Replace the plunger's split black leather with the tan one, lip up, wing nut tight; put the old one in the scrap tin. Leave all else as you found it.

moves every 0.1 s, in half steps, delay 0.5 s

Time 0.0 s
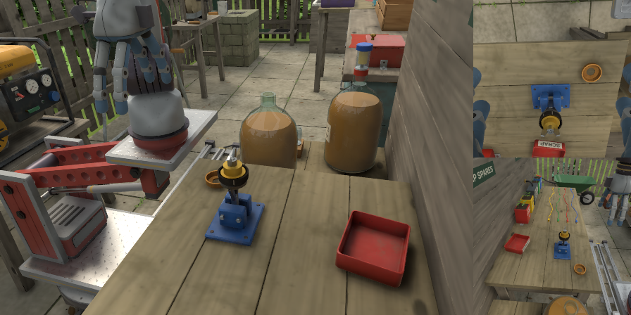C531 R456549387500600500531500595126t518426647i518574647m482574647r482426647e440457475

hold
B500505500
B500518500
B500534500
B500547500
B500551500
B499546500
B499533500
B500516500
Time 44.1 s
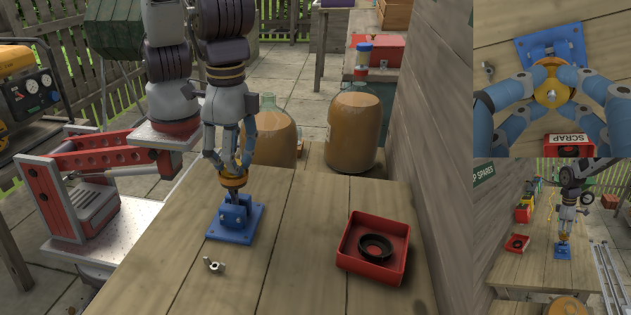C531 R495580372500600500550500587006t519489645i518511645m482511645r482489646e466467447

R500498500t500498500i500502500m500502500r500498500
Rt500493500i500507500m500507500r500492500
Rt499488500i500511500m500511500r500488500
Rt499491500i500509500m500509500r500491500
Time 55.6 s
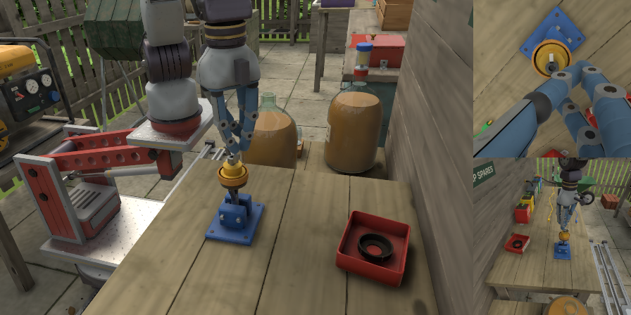C531 R496566370500600500588500547000t517520645i518528657m482508654r482494652e465465451

Rt498498500i500501497m500501497r500498498
R495504497t499500501m500501497
R478518490t500501501
R467532487t500499501i500499499
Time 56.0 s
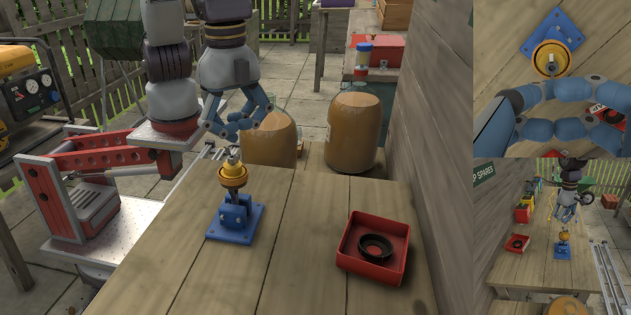C531 R496566370500600500588500547000t503502645i518511614m482509612r482492611e465465451

R471540495t500501500
R482536514t500501500
R490522544
R506506558
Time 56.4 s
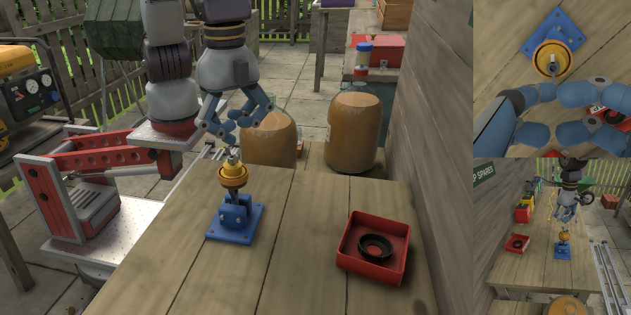C531 R496566370500600500588500547000t500499646i518512609m482511609r482489608e465465451

R541500545
R565502513
R560502471t500503499
R532500442
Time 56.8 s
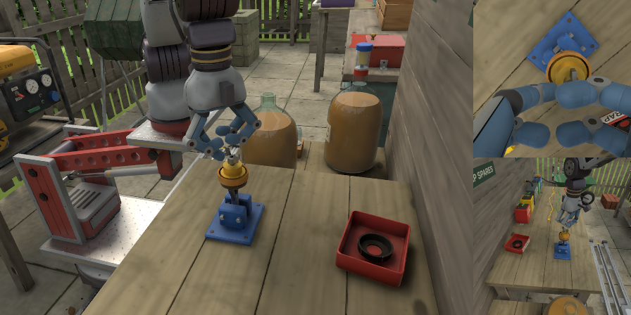C531 R491573370500600500588500547000t500499647i518512609m482511608r482489608e464466449

R489500433t500504499
R452500451
R431502492t499497501
R438502533t499496502
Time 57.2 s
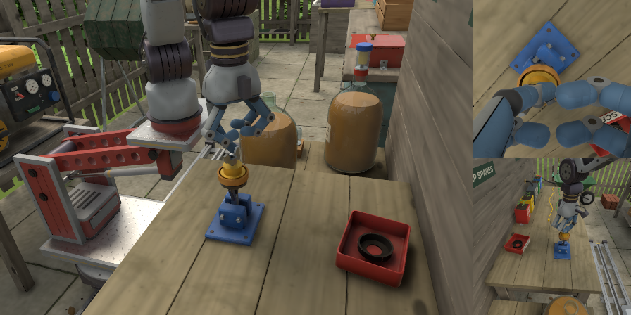C531 R499574377500600500588500547000t500497648i518511609m482511608r482489608e465464453

R475502563t500495502
R518502566t500496502
R555500539t501498501
R567500498
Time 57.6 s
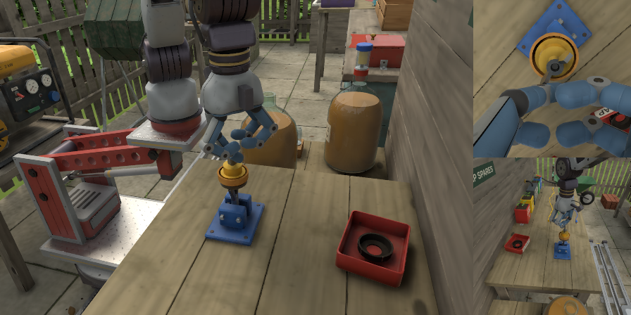C531 R496574367500600500588500547000t500506645i518511609m482511608r482489608e467468445

R551502458
R515502434t500503498
R470502437t499503498
R441500461
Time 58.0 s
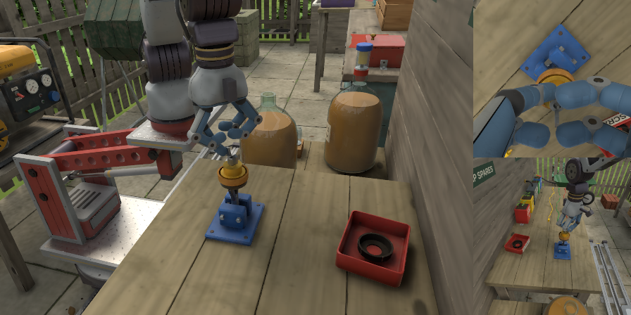C531 R493574378500600500588500547000t499497648i518511609m482511608r482489608e463464453

R432502508
R449502547t499495501
R491500566t500496501
R533502557t500497500
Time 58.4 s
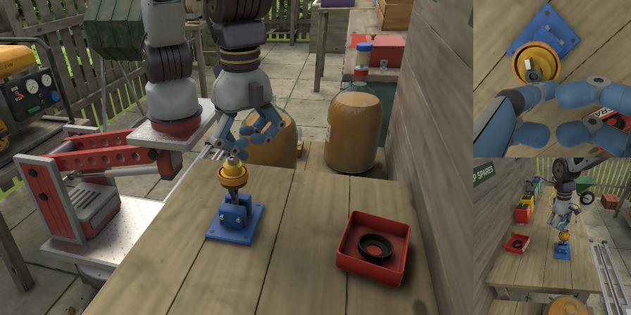C531 R500574370500600500588500547000t502502646i518511609m482511608r482489608e468467448

R563502525t501501500
R566500482
R539500445
R501500432t500504498
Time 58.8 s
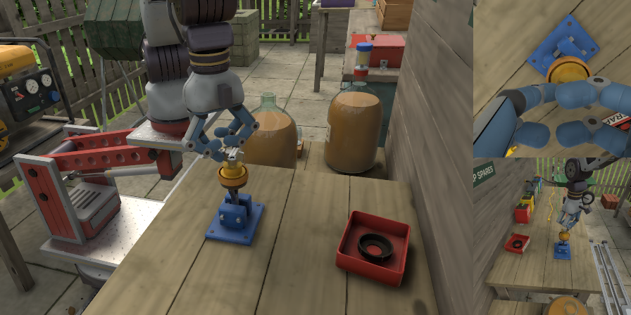C531 R490575373500600500588500547000t499499647i518511609m482511608r482489608e464466449

R457500445t499502498
R434502476
R434504522t499497501
R463502556t499496502
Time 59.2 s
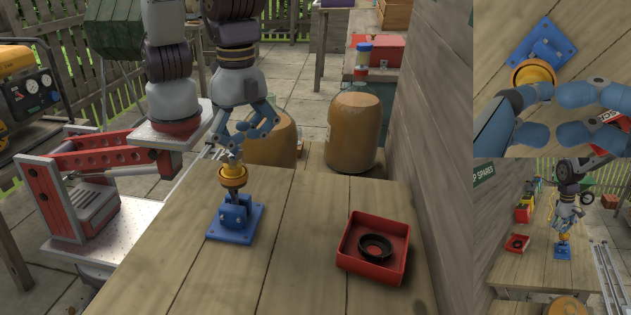C531 R501575375500600500588500547000t501497648i518511609m482511608r482489608e467465452

R509500566
R545500550t500498502
R566502509t500503500
R559502468t501504499
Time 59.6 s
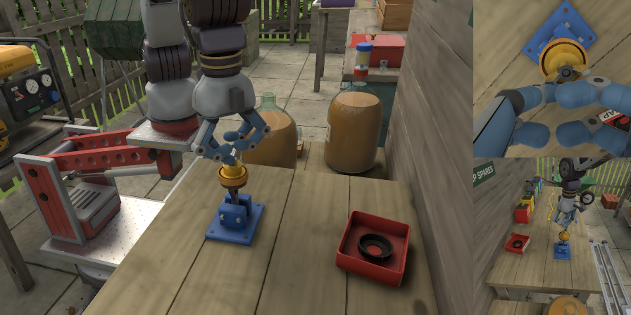C531 R492575367500600500588500547000t500502645i518511609m482511608r482489608e466468446

R525502437
R485500433
R446500455t499501499
R433502493t498497500
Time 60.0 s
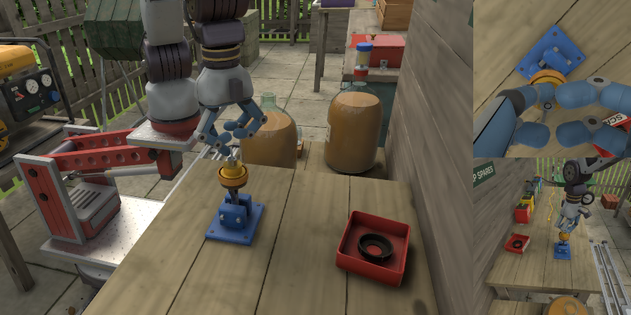C531 R496575378500600500588500547000t499495648i518511609m482511608r482489608e464464454

R447502537t499495501
R478492556t500496501
R500458538t501500500
R506438511
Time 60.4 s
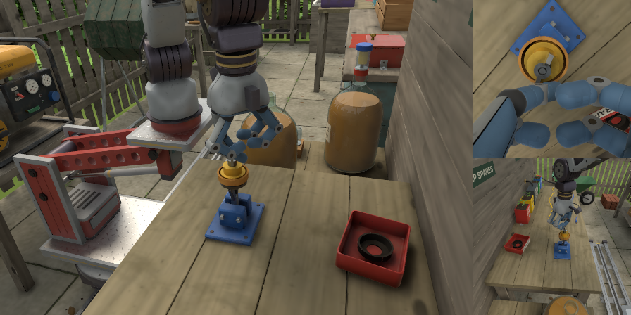C531 R499575368500600500588500547000t501504645i518511609m482511608r482489608e468468446

R507454499t501503499
hold
Rt500500501
Rt500500501
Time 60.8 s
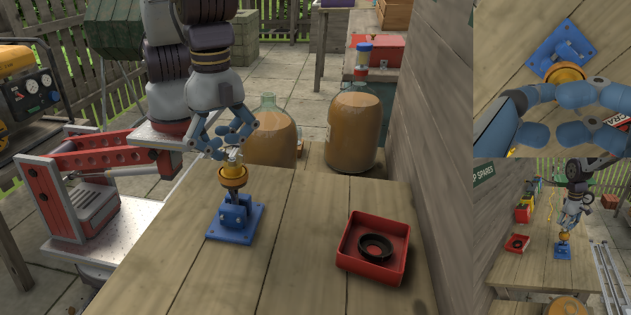C531 R490574374500600500588500547000t499496647i518511609m482511608r482489608e463465451

Rt500499501i500500501m500500501r500499501
Rt503485505i500505515m500505515r500494515
Rt507463507i500525534m500525534r500475534
Rt513446504i500550536m500550536r500450536
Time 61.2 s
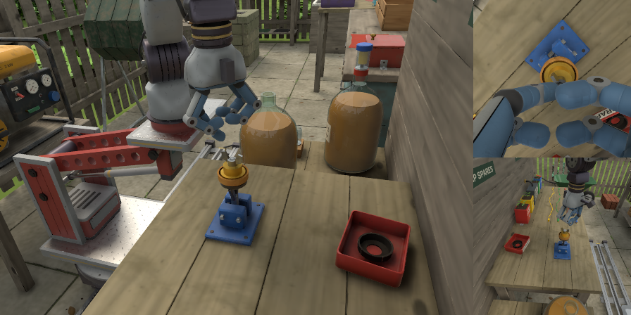C531 R491566374500600500588500547000t500500647i518511609m482511608r482489608e462463455

Rt514444496i500552523m500553523r500447523
Rt509465495
Rt505480495
Rt503491497i500509499m500508499r500492499
Rm500505499r500495499
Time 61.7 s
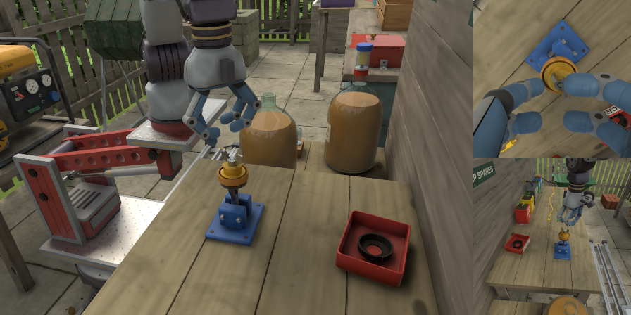C531 R491566374500600500588500547016t503485652i518517625m482517625r482483624e462463455

R501500498500498500500t501500498i500499499m500499499r500502499
R504502497500488500500t500505499i500492499m500493499r500507499
R508506497500478500500t500509500i500489500m500490500r500510500
R509508495500474500500t500510500i500490500m500490500r500510500
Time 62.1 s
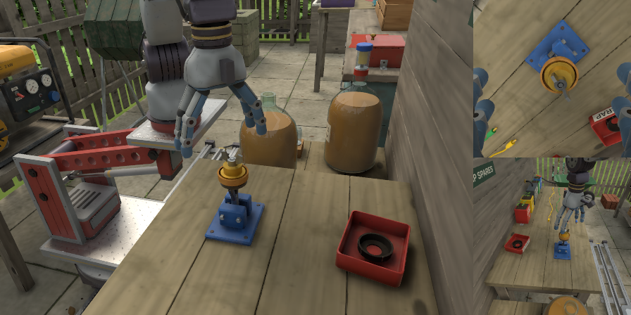C531 R491566374500600500588500547121t516431649i518569648m482569648r482431648e462463455

R509508495500474500500t500510500i500490500m500490500r500511500
R508508497500474500500t500507500i500490500m500489500r500511500
R508508497500474500500t500506500i500490500m500489500r500511500
R506510496500476500500t500506500i500489500m500489500r500511500
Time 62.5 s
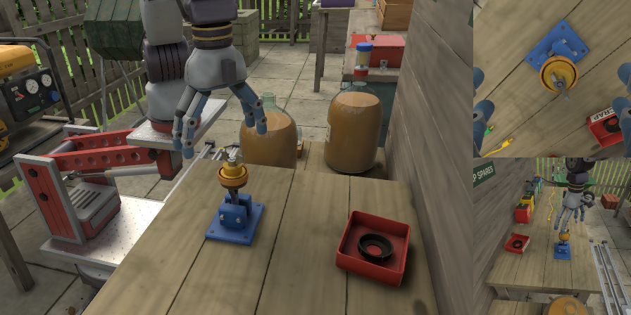C531 R492567374500600500586500552120t518430647i518567647m482568647r482433647e463463455

R506510496500478500500t500507500i500489500m500489500r500512500
R504510497500478500500t500507500i500489500m500489500r500512500
R503510499500480500500t500508500i500489500m500488500r500512500
R503510499500482500500t500509500i500489500m500488500r500512500
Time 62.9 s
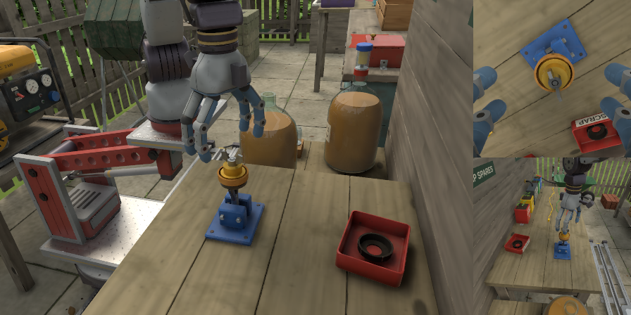C531 R494568373500600500574500567097t518442647i518555647m482555647r482445647e464464453

R504510500500482500500t500509500i500489500m500488500r500512500
R503510499500484500500t500509500i500488500m500488500r500512500
R503510499500488500500t500509500i500488500m500488500r500512500
R501508498t500510500i500488500m500488500r500512500
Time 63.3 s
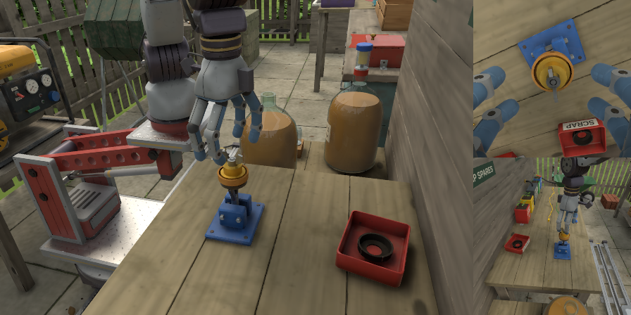C531 R495570373500600500564500577079t518449647i518544647m482544647r482457647e465465451

R500508500t500510500i500488500m500488500r500511500
R500508500498498499500t500511500i500494500m500494500r500505500
R500508500t500511500i500494500m500495500r500504500
R500506500500500500500t500511500
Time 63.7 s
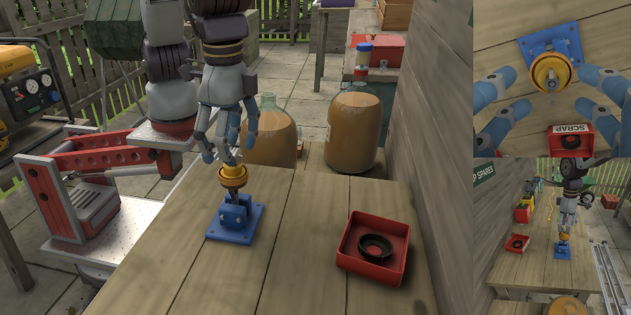C531 R495572372500600500553500585052t518461647i518529647m482528647r482473647e465465450

R500506500t500502499i500496499m500496499r500504499
Rt500508497i500486495m500486495r500514495
Rt500503500i500499500m500499500r500501500
Rt500503499i500497499m500497499r500502499
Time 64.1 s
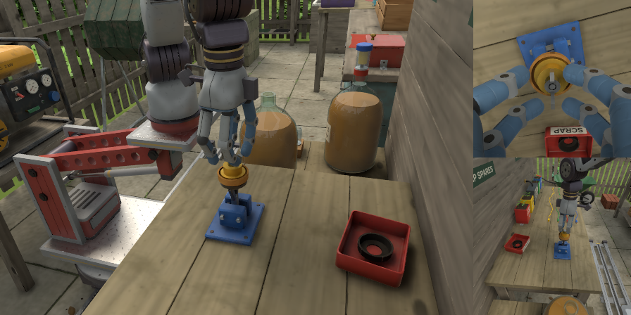C531 R495574372500600500551500586027t518474647i518518647m482517647r482484647e465466450

Rt500507497i500489495m500490495r500510495
Rt500518492i500474486m500474486r500525487
Rt500523488i500467479m500467479r500533480
Rt500518491
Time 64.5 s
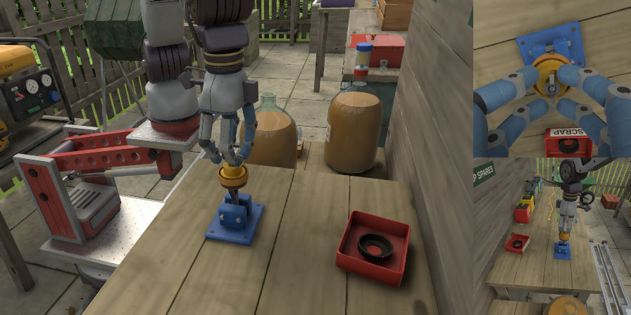C531 R495575372500600500551500586010t518483645i518510645m482509645r482491645e466466449

Rr500531480
Ri500471481
hold
hold
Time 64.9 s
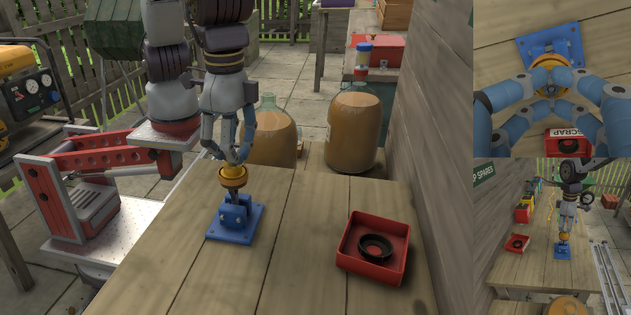C531 R495575373500600500551500586000t518491643i518506644m482507644r482493644e466466449

R501498498500530500500
R501498498500560500500
R499498497500574500500
R499498497500576500500
R499498497500576500500
R498498499500576500500
R498500499500578500500
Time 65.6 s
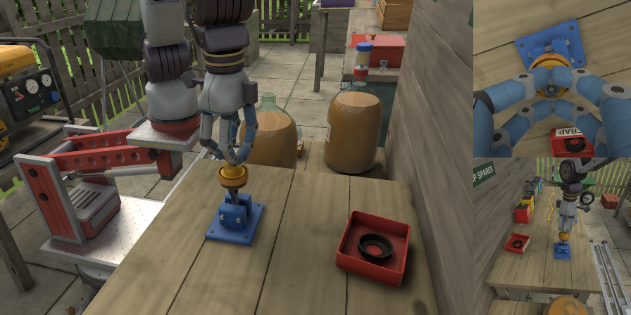C531 R495575372500600500562500578000t518491643i518505644m482507644r482494644e466466449

R498500499500578500500
R498500499500578500500r500528481
R498500499500578500500
R498500499500578500500t501519490i500474483r500527483
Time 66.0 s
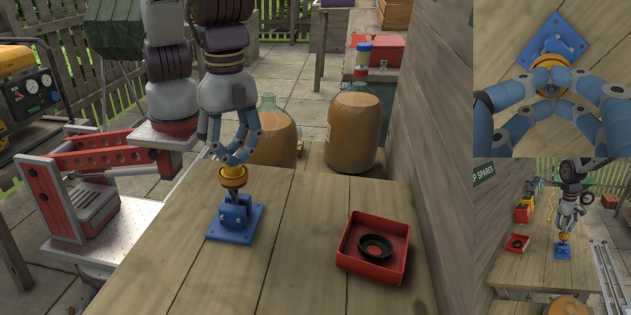C531 R495575372500600500593500537000t518491643i518505644m482508644r482494644e466466449

R498500499500574500500
R498500499500550500500
hold
R498500499500508500500
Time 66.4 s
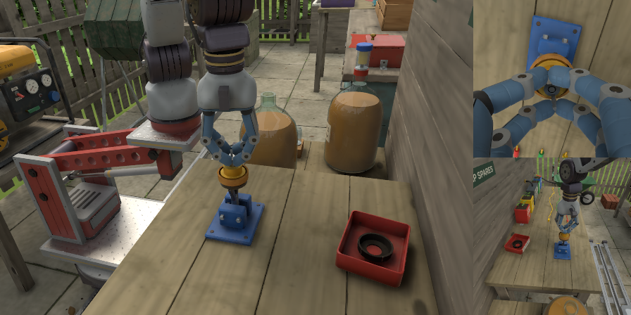C531 R496575372500600500599500485000t518490644i518504643m482509645r482496643e466466449

Rt501520489i500476484m500465478r500525483
R498500499500502500500t501516492i500481489m500472485r500519488
R498498499500490500500t500506498i500493497m500490496r500507497
R498498499500480500500t500499500i500501500m500500501r500500501
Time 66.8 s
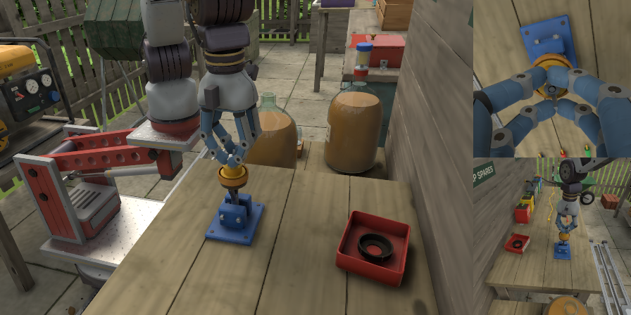C531 R496575372500600500585500448000t518489644i518503643m482510645r482497644e466466449

R498496499500482500500m500501500r500500499
R498496499500490500500m500501500
R498496499500496500500t500498500i500499498m500501499r500501498
R498494499t500497500i500500498m500503499r500499499
R500492500t500492501i500508499m500508500r500491500
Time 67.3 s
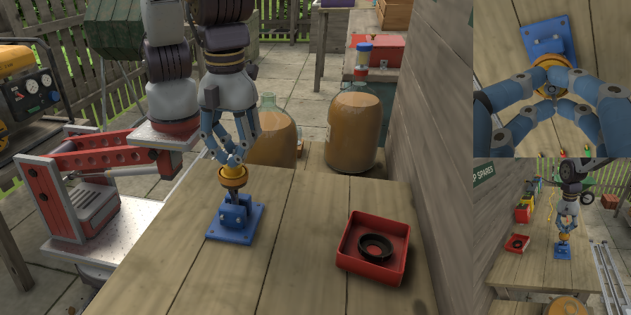C531 R496575372500600500586500449000t518489644i518503644m482510645r482496644e466466449

R500488500t500488502i500518501m500512501r500480502
R500480500t500485502i500522502m500514501r500480502
R500466500t501485501i500519502m500513501r500482502
R499448502t501486500i500514501m500513500r500486501
